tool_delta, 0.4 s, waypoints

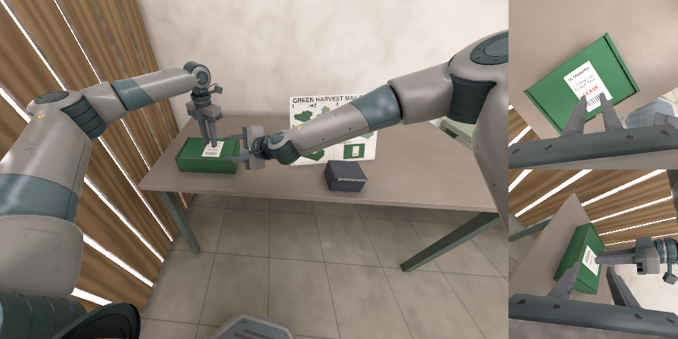R -95 366 516, -67 44 60, -6 -84 55, 60. L -186 405 613, 0 100 1, 88 1 -48, 30. Base. Head 13 42. Camera 528, 0 67 74, 100 0 0

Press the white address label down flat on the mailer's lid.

R503512483507497500500 L488506532500499500500 B500500500
